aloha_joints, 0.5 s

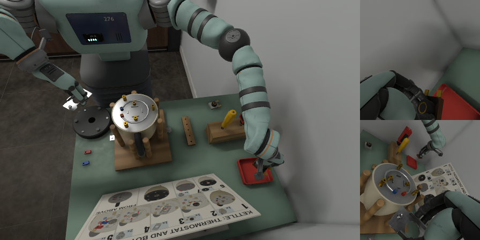R joints 93 70 -57 136 106 -78 65, 385 -73 266, 0 0 -100, 64 77 0, 33, tips 13 17 104, 18 61 105, 3 62 105. L joints 95 58 -103 49 103 -89 124, 647 490 129, 0 -1 -100, -15 -99 1, 20, tips 12 -23 105, 17 -56 105, 3 -55 105. Torso joints 207. Base. Camera 740 130 693, -47 17 -87, 19 98 8
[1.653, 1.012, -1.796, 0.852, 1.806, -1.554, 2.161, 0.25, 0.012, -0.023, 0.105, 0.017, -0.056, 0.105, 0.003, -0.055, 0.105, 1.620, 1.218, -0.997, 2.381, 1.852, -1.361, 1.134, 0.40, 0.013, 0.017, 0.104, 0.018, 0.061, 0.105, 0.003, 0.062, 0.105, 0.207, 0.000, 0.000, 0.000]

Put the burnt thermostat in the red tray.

[1.565, 0.941, -1.852, 0.757, 1.795, -1.446, 2.183, 0.06, 0.015, -0.039, 0.100, 0.017, -0.044, 0.102, 0.004, -0.051, 0.103, 1.622, 1.219, -0.995, 2.381, 1.856, -1.362, 1.134, 0.22, 0.014, 0.036, 0.099, 0.017, 0.048, 0.102, 0.003, 0.055, 0.103, 0.207, 0.000, 0.000, 0.000]
